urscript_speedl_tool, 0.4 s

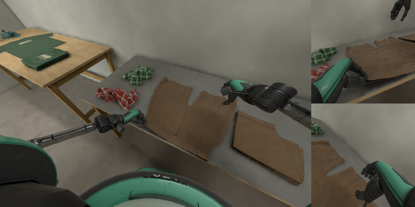R 324 366 333, 5 97 26, 22 -26 94, 50, tips 15 14 125, 21 79 125, 4 79 125, -13 80 121, -28 82 109. L -71 532 289, 54 84 -3, -44 25 -86, 0, tips 12 -44 125, 22 -49 125, 2 -51 128, -13 -47 122, -28 -49 109. Base. Head 8 48. Camera 569, -1 78 63, 100 1 0

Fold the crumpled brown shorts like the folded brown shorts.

speedl(in_tool([0.000, 0.000, 0.000, 0.00, 0.00, 0.00]), a=5) # right
rq_move(122) # right
set_thumb([0.000, 0.000, 0.000]) # right
set_index([0.000, 0.000, 0.000]) # right
set_middle([0.000, 0.000, 0.000]) # right
set_ring([0.000, 0.000, 0.000]) # right
set_little([0.000, 0.000, 0.000]) # right
speedl(in_tool([0.067, -0.027, 0.046, -0.08, 0.04, 0.15]), a=5) # left
rq_move(255) # left
set_thumb([0.000, 0.000, 0.000]) # left
set_index([0.000, 0.000, 0.000]) # left
set_middle([0.000, 0.000, 0.000]) # left
set_ring([0.000, 0.000, 0.000]) # left
set_little([0.000, 0.000, 0.000]) # left
set_base([0.021, 0.014, 0.190])
set_head([0.00, 0.00])
